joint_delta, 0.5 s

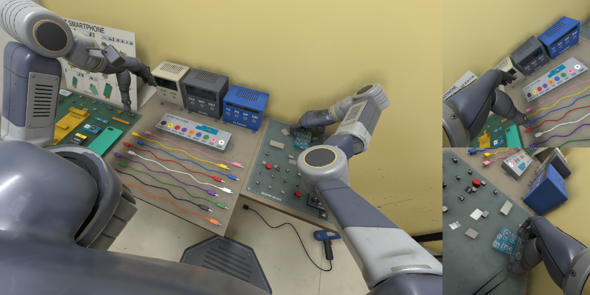R joints -17 69 62 39 -22 -99 -104, 609 -113 16, 0 -5 -100, 1 100 -5, 35, tips 16 12 112, 15 82 113, 6 44 74, -10 40 66, -21 39 60. L joints 85 70 -45 113 74 -102 12, 391 393 235, 0 0 -100, -100 0 0, 96, tips 15 12 123, 21 -106 124, 4 -106 125, -13 -107 122, -28 -104 102. Torso joints 519. Base. Camera 100 29 566, 52 21 -83, 37 -93 0

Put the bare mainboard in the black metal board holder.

R503490500492505513495499t500500500i500500500m500500500r500500500l501500500 B500500500
